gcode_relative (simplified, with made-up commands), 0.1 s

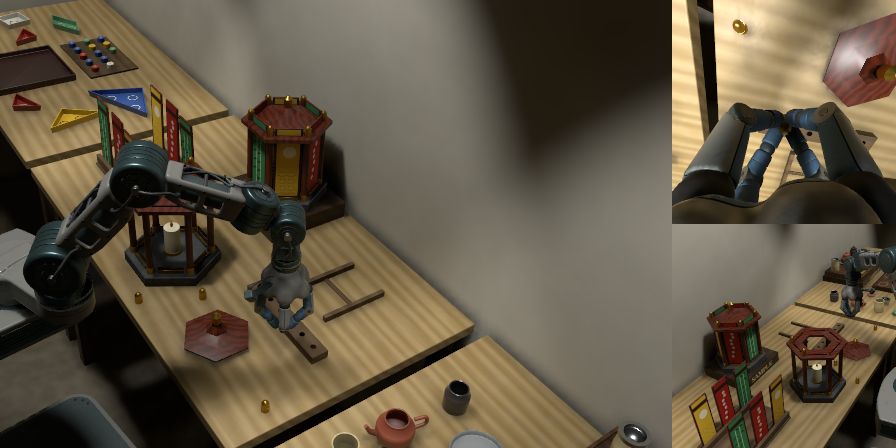R 429 -447 125, 1 0 -100, 65 76 0, 10, tips 0 -14 156, 15 0 157, 0 15 157, -14 0 156. Base. Camera -358 -1305 1269, 58 55 -60, 72 -69 8

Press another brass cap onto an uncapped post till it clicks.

G91 G1 X-2.2 Y18.0 Z14.1 A0.0 B0.0 C0.0 S0.0
M100 (index) -1.0 0.0 -1.0
M100 (middle) 0.0 -0.5 -1.0
M100 (ring) 1.1 0.0 -0.6
